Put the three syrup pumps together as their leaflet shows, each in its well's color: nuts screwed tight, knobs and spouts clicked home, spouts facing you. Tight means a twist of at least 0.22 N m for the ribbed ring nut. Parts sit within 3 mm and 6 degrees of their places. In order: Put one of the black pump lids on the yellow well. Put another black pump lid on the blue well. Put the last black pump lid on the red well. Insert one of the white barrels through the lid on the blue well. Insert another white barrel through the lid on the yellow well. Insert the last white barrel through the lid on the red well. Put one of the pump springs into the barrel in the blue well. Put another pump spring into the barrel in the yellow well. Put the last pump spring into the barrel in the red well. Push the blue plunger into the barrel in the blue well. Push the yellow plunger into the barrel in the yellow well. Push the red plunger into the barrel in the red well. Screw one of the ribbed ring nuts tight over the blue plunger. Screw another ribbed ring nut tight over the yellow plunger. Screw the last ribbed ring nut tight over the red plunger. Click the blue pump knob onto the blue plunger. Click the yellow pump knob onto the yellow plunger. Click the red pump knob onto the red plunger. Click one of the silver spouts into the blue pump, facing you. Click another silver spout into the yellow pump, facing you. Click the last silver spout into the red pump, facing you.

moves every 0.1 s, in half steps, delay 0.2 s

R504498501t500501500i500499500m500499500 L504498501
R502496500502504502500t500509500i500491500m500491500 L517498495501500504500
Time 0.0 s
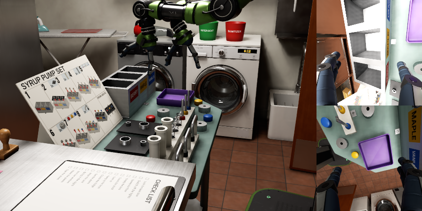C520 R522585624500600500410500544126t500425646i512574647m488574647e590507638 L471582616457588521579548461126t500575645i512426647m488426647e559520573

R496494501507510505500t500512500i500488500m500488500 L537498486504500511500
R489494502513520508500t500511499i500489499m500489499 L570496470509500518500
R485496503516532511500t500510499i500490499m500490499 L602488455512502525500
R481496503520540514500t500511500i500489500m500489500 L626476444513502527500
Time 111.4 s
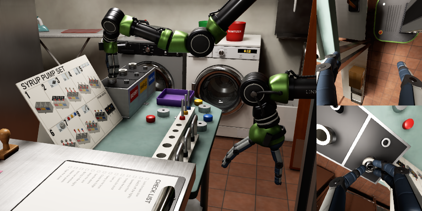C520 R445589599500600500540500408015t500484645i512517646m488516646e536551569 L560621455476597506593525475126t500575645i512426647m488426647e638545431

Rm500503501
hold
hold
R504498499
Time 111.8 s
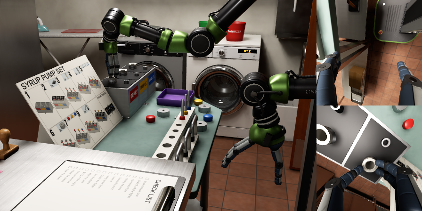C520 R445589599500600500540500408027t500477645i512521646m488522647e536551569 L560621455476597506593525475126t500575645i512426647m488426647e638545431

hold
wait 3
R506486499
R517474497
R544468494
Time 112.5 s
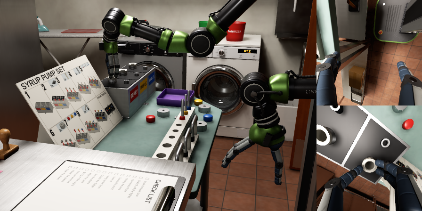C520 R445589599500600500540500408027t500477645i512521646m488522647e536552569 L560621455476597506593525475126t500575645i512426647m488426647e638545431

R577470490
R608478487500498500500
R631486483t500503501i500497501m500496500
R644494481500496500500t500504501i500496501m500495500
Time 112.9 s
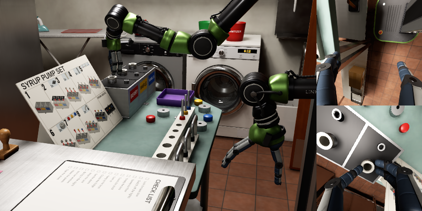C520 R450585598500600500540500408027t500477645i512521646m488522647e539554569 L560621455476597506594525475126t500575645i512426647m488426647e638545431

R650502481t500504500i500496500
R652508481500494498500t500510496i500492497m500492497
R652512481498492498500t500501500i500499500m500499500
R650518481498490498500t500499501
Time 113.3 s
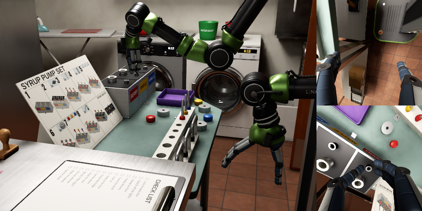C520 R471584596499600500542501409020t500481646i512518647m488518647e555565566 L560621455476597506593525475126t500575645i512426647m488426647e638545431

R648524480498492498500i500502501
R648530480500494498500
R646534482500496498500
R642540481500496498500
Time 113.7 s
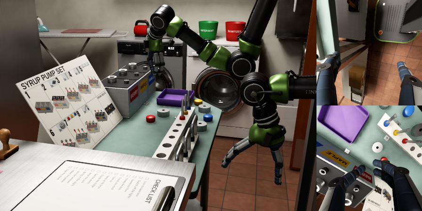C520 R494586593499600500545500411017t500482645i512517647m488516646e576573563 L560621455476597506593525475126t500575645i512426647m488426647e638545431

R633546484
R608548485500498500500
R577546490
R544534494
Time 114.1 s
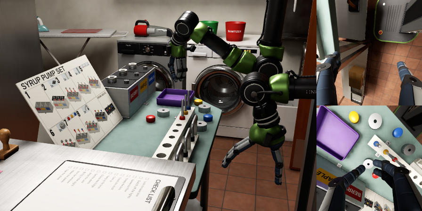C520 R516592590500600500547500412017t500482646i512517646m488516647e600575559 L560621455475597506593525475126t500575645i512426647m488426647e638545431

hold
hold
hold
hold
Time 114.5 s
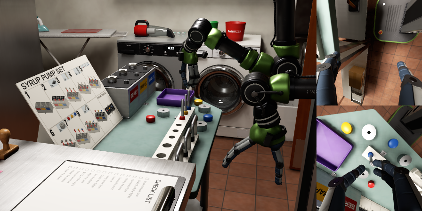C520 R526598589500600500548500412017t500482646i512517646m488516647e612574556 L560621455475597506593525475126t500575645i512426647m488426647e638545431

hold
hold
hold
R498500502
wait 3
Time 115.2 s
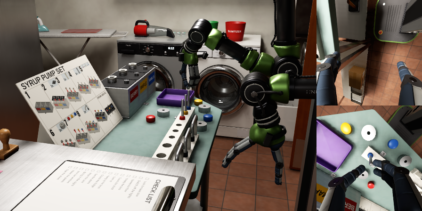C520 R526599589500600500548500412017t500482646i512517646m488516647e613574556 L560621455475597506593525475126t500575645i512426647m488426647e638545431

hold
R502524500
R502544500
R502558500
R500554500t500505500i500496500m500496500
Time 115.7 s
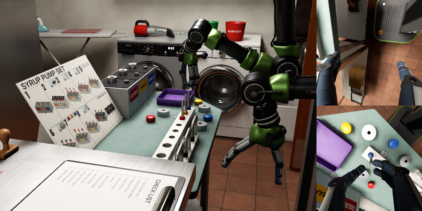C520 R526599589500600500548500412017t500482646i512517646m488516647e612574556 L560621455475597506593525475126t500575645i512426647m488426647e638545431

R500540500m500495500
Rt500505500i500495500m500495500
R500510500t500505500i500495500m500495500
Rt500505500i500495500m500495500
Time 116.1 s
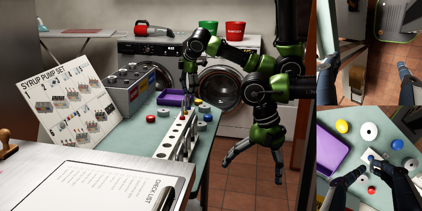C520 R526607589500600500548500412011t500486646i512514646m488514647e615574555 L560621455475597506593525475126t500575645i512426647m488426647e638545431

Rt500505500i500495500m500495500
Rt500505500i500495500m500495500
Rt500501500i500495500m500495500
Rt500503498i500498499m500498499
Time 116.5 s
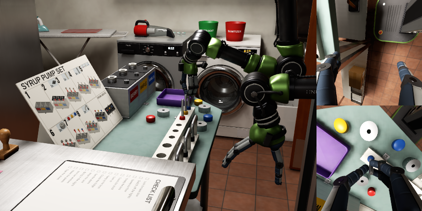C520 R526609589500600500548500412001t500491646i512509647m488509647e616574555 L560621455475597506593525475126t500575645i512426647m488426647e638545431

Rt500504497i500498498m500497498
Rt500507498i500497498m500496498
R500496502
R500480500
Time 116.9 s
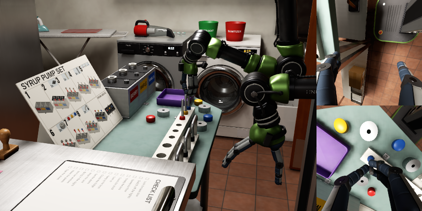C520 R526609589500600500548500412000t500493645i512507647m488506647e616574555 L560621455475597506593525475126t500575645i512426647m488426647e638545431

R500460500
R500442500i500497499
R495432505m500497499
R480428521498502498500
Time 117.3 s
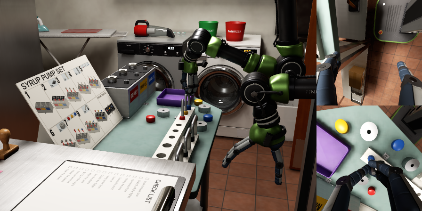C520 R526607589500600500548500412000t500496645i512506646m488505646e615574555 L560621455475597506593525475126t500575645i512426647m488426647e638545431

R462426542498504498500
R441426565500506500500
R428428580500508500500
R418430591500510500500
